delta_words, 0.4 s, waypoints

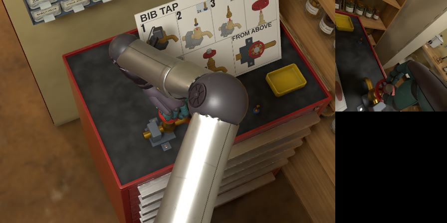R 49 1146 557, 0 100 1, 88 0 -47, 27, tips 15 25 124, 24 68 125, 6 68 125, -10 40 66, -22 39 59. Base. Camera 1300, 3 90 43, 100 -4 0

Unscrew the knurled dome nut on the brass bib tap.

R right 0 cw 28 close 15t500507500i500491500m500491500r500500500l500500500 B500500500
